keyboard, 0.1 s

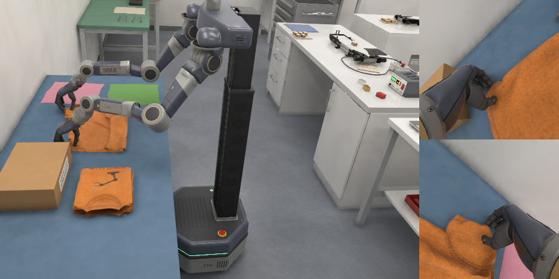R -652 905 1711, -1 100 0, -99 -1 -15, 27, tips 15 26 124, 21 68 126, 4 68 125, -13 68 122, -28 70 110. L -541 908 1390, 0 100 0, 100 0 6, 29, tips 15 -25 124, 21 -69 125, 4 -69 125, -12 -69 122, -27 -72 109. Base. Camera 1727, 4 52 85, 100 -7 0

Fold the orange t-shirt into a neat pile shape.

R> f1 x1
